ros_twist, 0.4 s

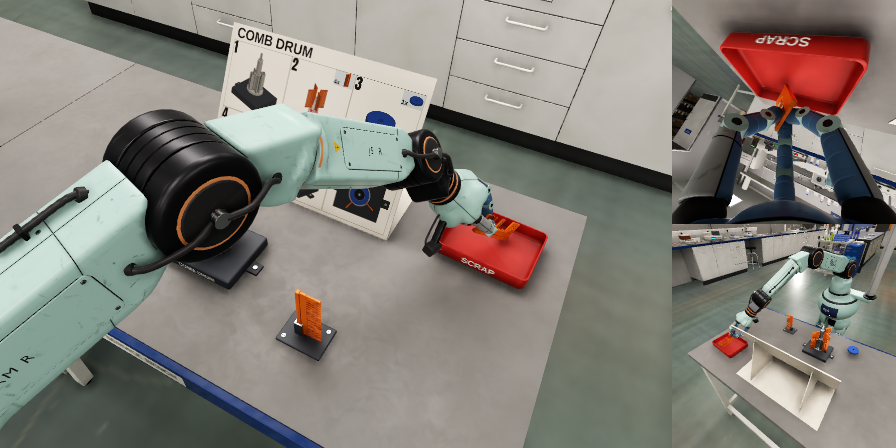R 790 -196 87, 59 -35 -73, 51 86 0, 1, tips 0 -11 147, 6 5 145, -6 5 146. Base. Camera 163 -342 704, 55 41 -73, 60 -80 1

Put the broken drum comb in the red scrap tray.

twist: {linear: {x: -0.027, y: 0.016, z: -0.066}, angular: {x: 0.10, y: 0.19, z: 0.00}}
gripper: {position: 0.000}
thumb: {thumb_x: 0.000, thumb_y: 0.000, thumb_z: 0.000}
index: {index_x: 0.004, index_y: 0.003, index_z: 0.003}
middle: {middle_x: -0.003, middle_y: 0.000, middle_z: 0.003}
cmd_vel: {linear: {x: 0.000, y: 0.000}, angular: {z: 0.000}}
